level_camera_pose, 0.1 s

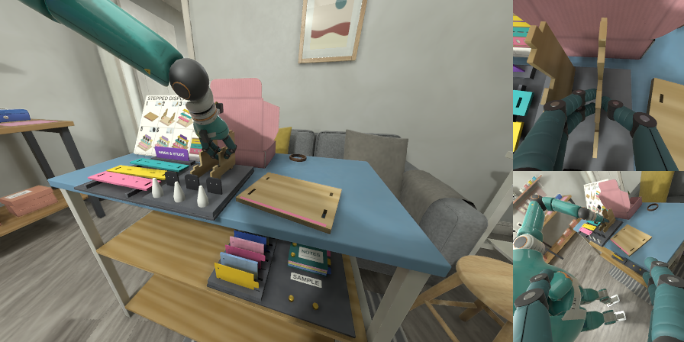R 262 -162 31, -64 55 54, 77 43 46, 126, tips 0 -75 146, 12 74 147, -12 74 147. L -103 163 502, 11 82 56, 96 6 -27, 0, tips 0 9 145, 12 -8 146, -12 -8 146. Base. Head 46 23. Camera 250, 0 40 92, 100 0 0
R566460258436555554577543546126t500500500i500500500m500500500 L474541376511582556596506473000t500500500i500500500m500500500 B500500500 E500500

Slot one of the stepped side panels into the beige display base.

L475537375511582556596506473000t500478488i500516492m500516492
